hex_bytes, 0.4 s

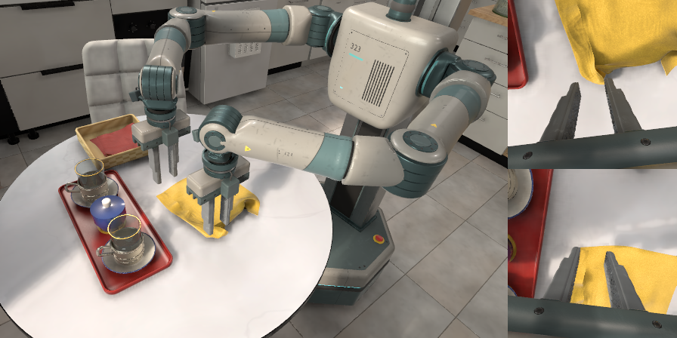R -164 615 676, -1 100 0, 73 0 69, 36. L -19 616 525, 0 100 0, 72 0 69, 36. Camera 1409, 7 64 76, 99 -11 0

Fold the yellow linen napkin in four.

7D29D37C5800800800B7582F9D37D280480B800B7B
